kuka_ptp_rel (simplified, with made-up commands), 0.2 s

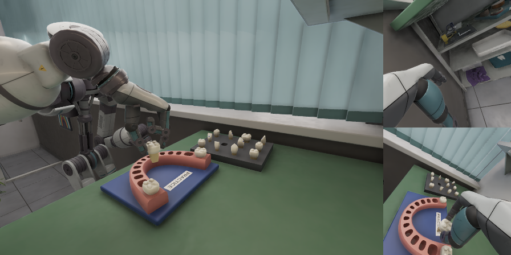R joints 88 68 -61 95 102 -73 -25, 683 -389 1244, 1 0 -100, 63 78 1, 16, tips 22 33 153, 23 83 155, 9 56 78. L joints -17 3 -12 141 -10 -77 11, 353 126 846, 0 0 -100, -100 0 0, 119, tips 21 14 152, 30 -130 154, 6 -130 154. Torso joints 553. Base. Camera 933 -762 1423, -33 89 -30, 94 34 -4

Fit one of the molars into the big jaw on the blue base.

R: PTP_REL {A1 0.49, A2 0.79, A3 -0.82, A4 -3.15, A5 5.27, A6 -2.83, A7 -9.82}
R: GRIP(0.8)
L: PTP_REL {A1 0.05, A2 0.01, A3 0.03, A4 0.03, A5 0.04, A6 -0.03, A7 -0.01}
